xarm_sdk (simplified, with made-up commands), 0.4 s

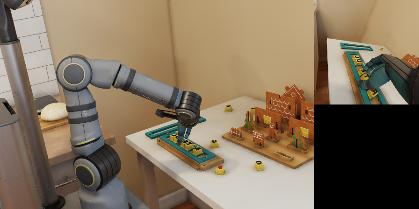R 364 46 72, -15 30 -94, 78 62 8, 33, tips 12 16 105, 18 61 105, 3 62 105. Base. Camera -223 -930 618, 44 83 -35, 86 -50 -12
arm.set_servo_cartesian([364.2, 46.1, 72.1, 175.4, -19.3, 129.6])
arm.set_gripper_position(343)
arm.move_thumb(12.2, 16.5, 104.6)
arm.move_index(17.7, 61.4, 105.3)
arm.move_middle(3.1, 61.8, 105.5)
base.move(0.0, 0.0, 0.0)

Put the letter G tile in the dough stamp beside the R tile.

arm.set_servo_cartesian([388.9, 19.6, 73.5, 176.2, -18.3, 107.4])
arm.set_gripper_position(346)
arm.move_thumb(12.4, 16.5, 104.6)
arm.move_index(17.6, 61.5, 105.3)
arm.move_middle(3.1, 61.7, 105.5)
base.move(-0.1, 0.1, 0.0)
